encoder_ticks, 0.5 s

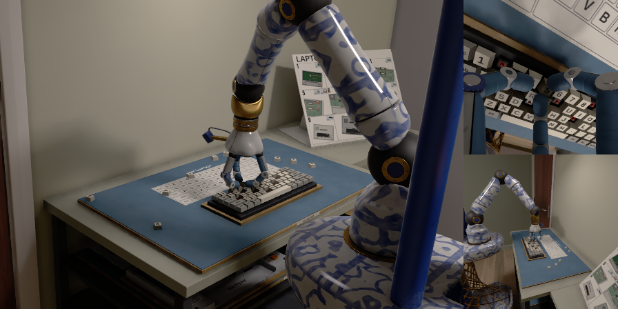R joints -21 34 -35 114 29 41 60, 476 -54 43, 0 0 -100, -3 -100 0, 18, tips 0 -17 132, 15 8 132, -15 8 132. Torso joints 542. Base. Camera -382 976 635, 61 -71 -36, -74 -67 6
1807,2430,1647,3346,2380,2515,2727,18,0,-17,132,15,8,132,-15,8,132,542,0,0,2048

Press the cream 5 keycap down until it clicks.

1811,2425,1643,3345,2375,2521,2724,14,0,-14,133,13,7,133,-13,7,133,542,0,0,2048
